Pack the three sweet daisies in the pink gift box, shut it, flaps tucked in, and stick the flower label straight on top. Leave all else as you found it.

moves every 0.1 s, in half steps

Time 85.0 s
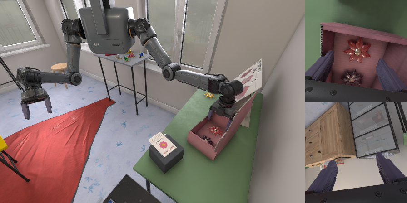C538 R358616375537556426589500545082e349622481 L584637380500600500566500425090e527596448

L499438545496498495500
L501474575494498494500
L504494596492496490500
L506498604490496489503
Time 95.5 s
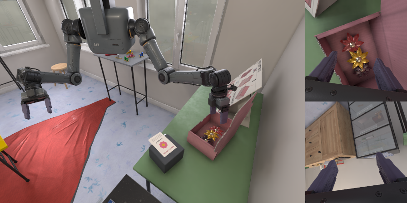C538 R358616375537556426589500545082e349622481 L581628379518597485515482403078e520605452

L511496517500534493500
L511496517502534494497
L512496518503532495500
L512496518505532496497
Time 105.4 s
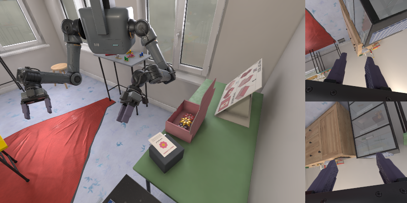C538 R358616375537556426589500545082e349622481 L463609355466551421563451441040e524612466

L460516517519502534500e519482489
L466516519521500530500e518484490
L471516519521500526500e515484491
L476516515521500523500e514484493
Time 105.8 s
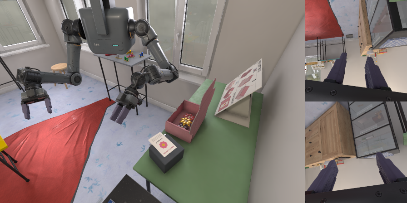C538 R358616375537556426589500545082e349622481 L456612358455553428572473436040e528608463

L480516516517500521500e513486494
L485514516515500517500e512490496
L489510514515498514500e508490495
L491508511512498510500e505492496
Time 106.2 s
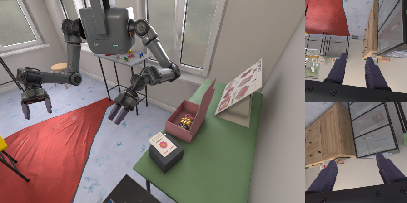C538 R358616375537556426589500545082e349622481 L451615362447555435575494434040e530606463

L493506507508500505500e505494496
L497504505505500503500e502496497
L499502502503500502500
hold
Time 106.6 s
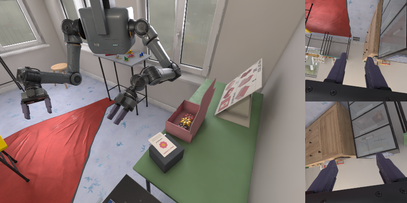C538 R358616375537556426589500545082e349622481 L450616363446556438575500434040e531605462

hold
hold
B500500503
B501498509
B502497518
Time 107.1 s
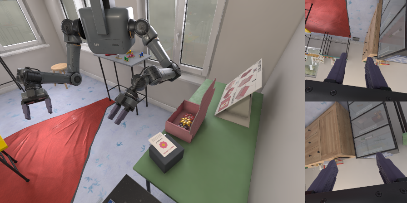C538 R359616374538556426589500546082e349622480 L452616363446556437576500435040e531605463

B503495527
B504494536
B505493545
B506491552
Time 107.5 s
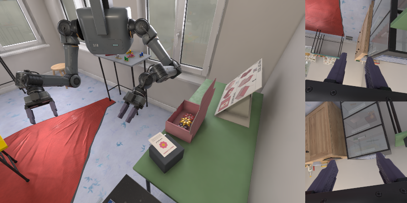C538 R372616367546556431583500555082e351622471 L465616366453556432582500443040e534605473

B507490559
B508489565
B508489570
B509488573
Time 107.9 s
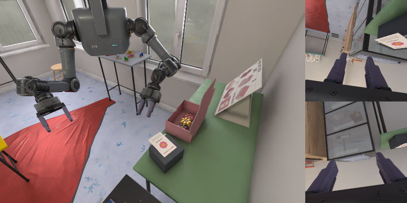C538 R394616358557556439573500568082e357622455 L486616373465556425591500458040e535605493

B509487577
B509487579
B510487580
B510487580
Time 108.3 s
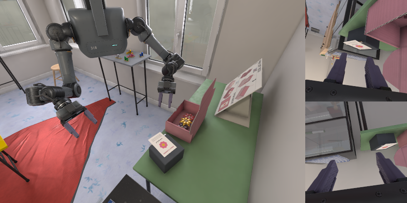C538 R431616351571556457552500585082e368622437 L516616390486556418599500484040e532605517

B509487579
B509488577
B509488574
B508488570
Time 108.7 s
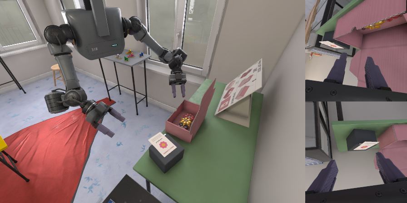C538 R464616354579556475531500595082e382622423 L537616412506556417600500507040e523605539

B508489565
B507491558
B506492551
B505493544
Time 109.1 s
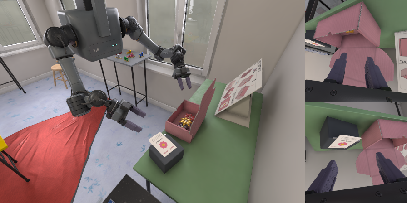C538 R489616362582556489513500599082e396622414 L550616432521556420597500525040e513605554

B504494536
B503495527
B502497518
B501498509
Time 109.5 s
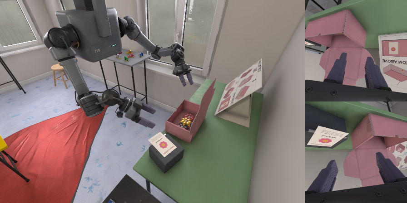C538 R500616367583556497504500600082e403622411 L555616442528556422594500534040e507605561

hold
hold
hold
hold
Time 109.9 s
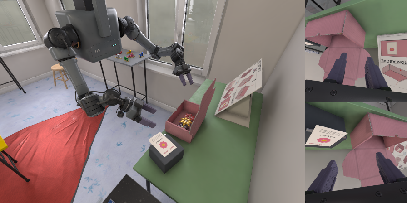C538 R500616367583556497504500600082e403622411 L555616443528556422594500534040e507605561

R507500497500498500500 L505500496500502500513
R536500481500492500500e500480452 L530500476500506500500
R569498464499486502500e501458410 L559500457500512500527
R584496452499482502500e514442397 L575496444500514500500
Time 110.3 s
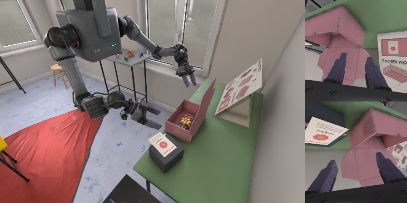C538 R508617364583556502498500600082e403618401 L561617438524556421596500530047e511603554

R585496450499482502500e538434415 L575496444502516501533
R583500454499482502500 L572500449503516499500
R577500459500484500500 L565500454503514499500
R545498475500490500500 L540500471
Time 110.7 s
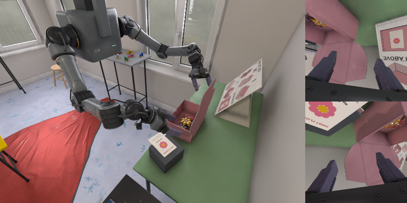C538 R524616355581557512486500599082e414603386 L575616428516557419598500519080e521594537

R514498490
hold
L497502505500500500500
hold
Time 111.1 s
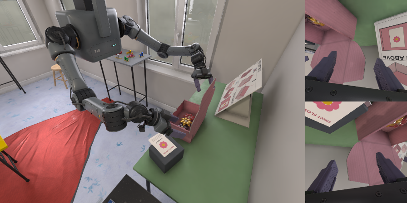C538 R527617353581557514483500599082e416600385 L578616426514558419599500517080e522593536

hold
hold
L497502501
R501502503 L497502501
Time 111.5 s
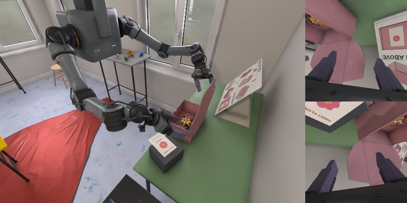C538 R528616353581557514483500599082e416600385 L579616425514557419599500517080e522593536

L498502499
L500502500
hold
hold
hold
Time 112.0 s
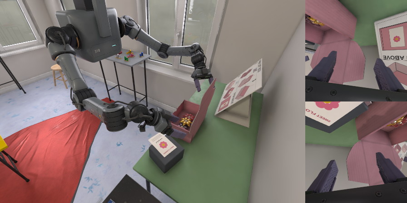C538 R528616353581557514483500599082e416601385 L578616425514557419599500517080e521593536

R521500504 L503500478
R542500508 L505500456
R554498509 L509498446
R554498509 L510498447
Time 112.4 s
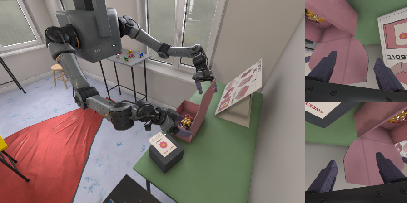C538 R534617354581557514483500599082e421597386 L579617419514557419599500517080e522591529

R551500509 L509500449
R547500509500500500471 L506500454500498500473
R528498504 L506500473
R510500499 L504500491
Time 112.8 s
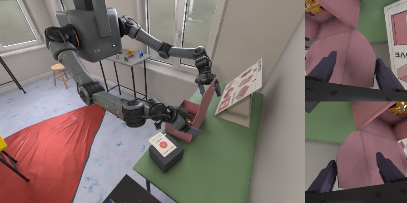C538 R545616356581557514483500598076e427592386 L581616408514557419598500518076e523587520

hold
R497500501500502500478 L499502502500498500478
R492500502500516500500 L496502507500486500500
R485502505500530500490 L490502512500472500490
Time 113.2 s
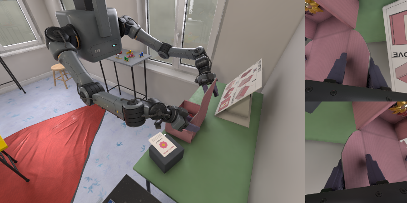C538 R545616355581557512485500599040e426595387 L582616408516557420598500520040e522589521

R478504512500536500500 L484502518500464500500
R480502513500538500492 L482500517500462500490
R485500516500538500500 L482498510500462500490
R487498516500538500490 L482500505500462500493
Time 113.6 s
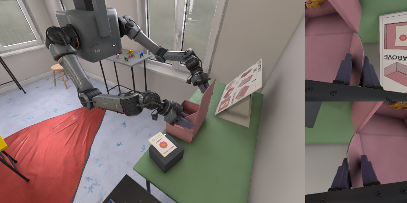C538 R540617358581558488515500599024e418608396 L577617412539558428588500547022e516599527

R492498519500536500490 L478500500498462499500
R495500518500536500495 L478500497498462499490
R499500523500538500500 L477500492500464500500
R502498523500538500497 L480500490500462500492
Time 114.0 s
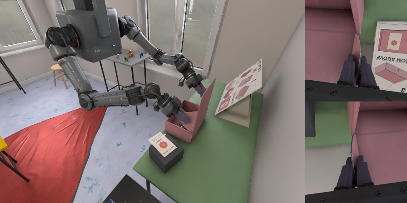C538 R539617363574558466542500591010e414612399 L573617411557557441571500570013e512603526

R510498525498536499500 L482500484500462500500
R512498522498534499500 L483500482500466500500
R508500513500522500500 L487498487500480500500
hold
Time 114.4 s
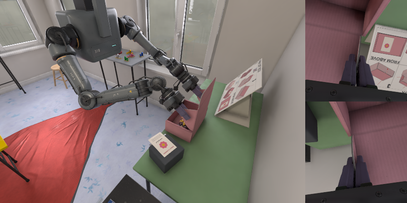C538 R540616367565558450561500579007e417608395 L569616408569558456553501585009e513601520

L498500499
R501500503500500500505
hold
hold
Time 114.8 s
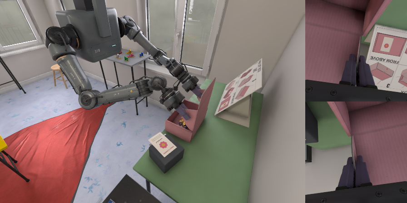C538 R541617367564558449562500579007e418607395 L569617408569558456553500585009e513601520

R500500500500500500495 L500500500500500500495
R501498498500500500488 L501498498
hold
R501498498498500499500
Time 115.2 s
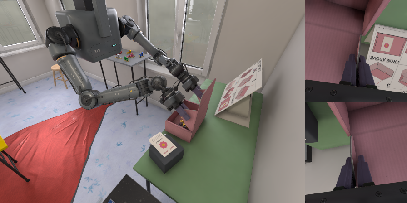C538 R541616367564558450562500579012e418607395 L569616408569558457553500585009e513601519

hold
hold
hold
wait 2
R494502506492500487500 L493502503492502487500
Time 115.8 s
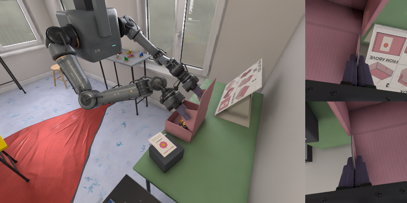C538 R540616367564557449562500578006e418607395 L570616408570558457552500585006e513601519

R483508511482500476500 L487506508483504475500
R479514515480500472500 L482514512480504472500
R481518514480500472500 L482516512480502472500
R485516512480498472500 L485516512481502471500
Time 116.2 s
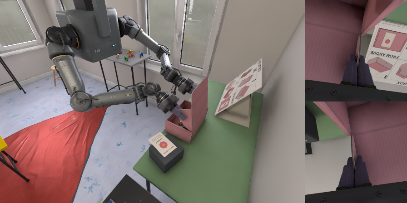C538 R537619369573537442563499578006e410607388 L566619411578537450554502584006e520594528

R486516510480498472500 L486516510481502471500
R485520512480500472500 L486518510480500472500
R486518510481500474500 L487516508481500474500
R491512506488500482500 L491510506488500482500e491506480
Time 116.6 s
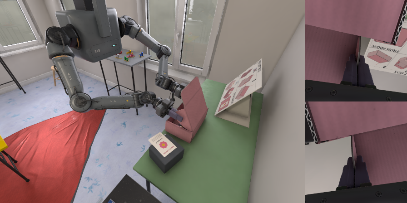C538 R534621371578515439562498578006e408609389 L564622413583515446555503584006e519594525

R496506502
hold
hold
hold
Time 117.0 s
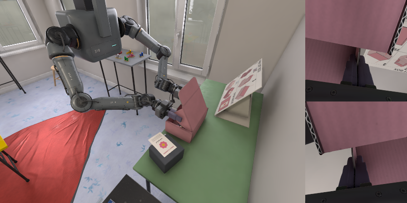C538 R533622371578509438562497578006e407609390 L563623413583509445555503584006e519594523

hold
L503498499
L504496501
hold
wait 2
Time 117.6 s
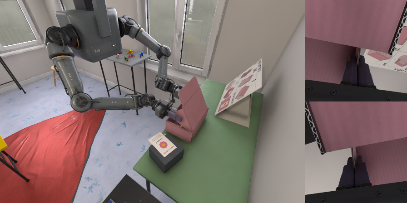C538 R533622371578509439562497579006e407609390 L564622413583509445555502583006e519594524

R500502500500500500520
hold
L500498500
hold
hold
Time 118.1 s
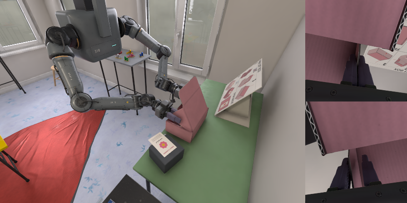C538 R533623371578509439562498579026e407609390 L564622413583509445555503584006e520594524

hold
R486498510
R459500530500502500500e479506496
R439502546
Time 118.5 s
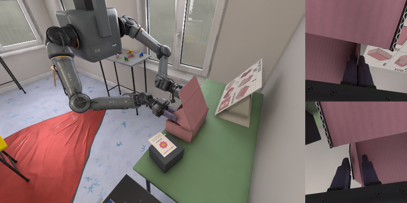C538 R528623376578509438562497578026e405610390 L564622413583509445555503583006e520594524

R434500550500502500500
R447482544500502500494
R476450530501500503500
R499420516503500507487e517484485
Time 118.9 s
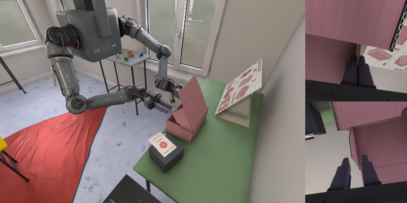C538 R519616384578511438562498578026e400612390 L564622413583509445555503584006e520594524

R513404509503498507500e531476482
R516400508503498507486e536476485
R515402510505498508500e542474491
R520404510505496508494e548470496
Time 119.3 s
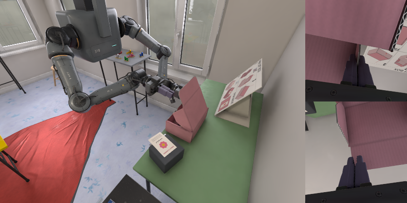C538 R522594386578517440561499579000e408607387 L564622413583509445555503584006e520594524

R524408511503496507500e553468499
R539430509501498506500
R566466509
R576498509
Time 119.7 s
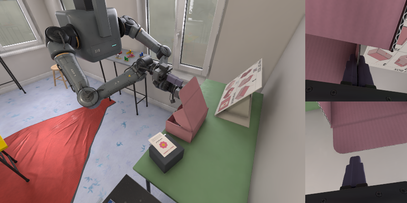C538 R534582388578521441560501580000e420601389 L564622413583509445555503584006e520594524

R565520506
R537532510
R499538516
R476544522
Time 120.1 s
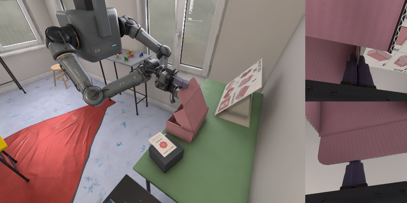C538 R539587390578520441560500580000e423603394 L564623413583510445555503584006e519594524

R472552520e478518500
R479558517502500501500e478518500
R486558510
R493560503504500505500
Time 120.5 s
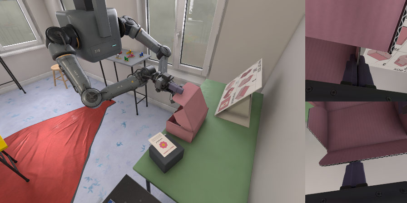C538 R535599394578521442560500580000e419607395 L564622413583509445555502584006e519594524

R503562495508500510500
R512560489510500514500
R521550483512500515500
R521536483508500513500
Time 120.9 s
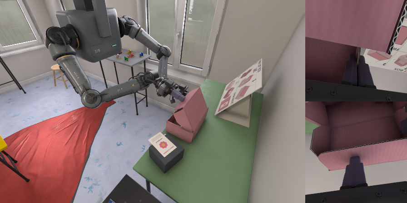C538 R538609392576532443560500580000e418609398 L564622413583509445555502584006e519594523

R509520489
R494502501500500500500
R480482513494500491500
R477462516490500486500e499488480
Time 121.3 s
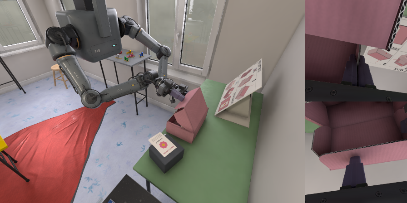C538 R537608392576530443560500580000e418609397 L564622413583509446555502584006e520594523

R487450508489500488500e506482480
R504454493492500490500
R521474483
R531494477
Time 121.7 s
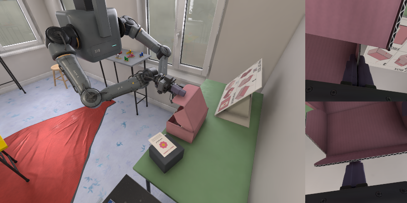C538 R538599391578521442560500580000e419606395 L564622413583509445555502584006e520594523

R536504474498500499500
R531508475
R516506487
hold
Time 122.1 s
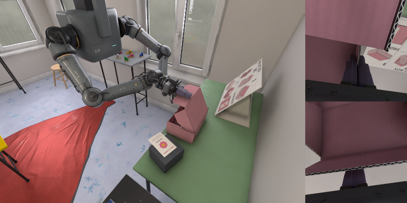C538 R544600387578520441560500580000e421606396 L564622413583509446554502584006e520594523

hold
R502504497502494501500
R504504493502490501500 L499498502497500501520
R502504494
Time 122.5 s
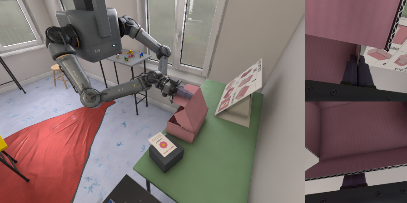C538 R545600386581521445557500582000e419606395 L564622413583509446554502584006e519594523

L500500500
hold
hold
hold
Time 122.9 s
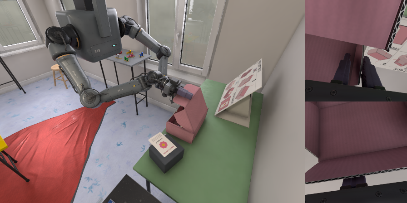C538 R545600386581521445556500583000e419606395 L564622413583509446554503584026e519594523

L493500503
L467500521
L441502540501498498500
L435504553500496500500e493512510
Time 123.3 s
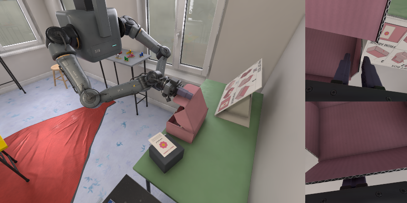C538 R545600386581521445556500583000e419606395 L555622419584509446554503584026e519595525

L447502556500496500505e489518521
L491494566e489522557
R498506503 L533490574500498500513e495514588
R489514510 L556490560506500506500e511488586
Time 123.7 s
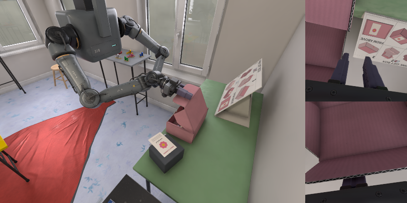C538 R544600386581520445556500583000e419606395 L554621431585509447553503585032e517598537

R479522517 L558492533511504512518e523464567
R475526517 L552494501514506519500e526456548
R476528515 L547498483518508524510e523460534
R477528514 L544500476520508525500e514476523
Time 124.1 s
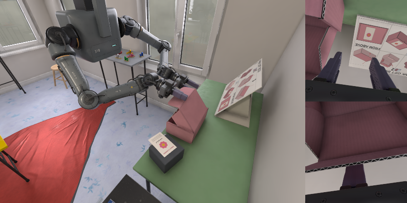C538 R540604389581521445556500583000e416609395 L566620433580525446556501583060e522590548

R478528512 L543500478520508525500e498502511
R480530513 L544500476521508526510e483528489
R481534511 L547502476523508527500e477540461
R481538511 L549502477522508529510
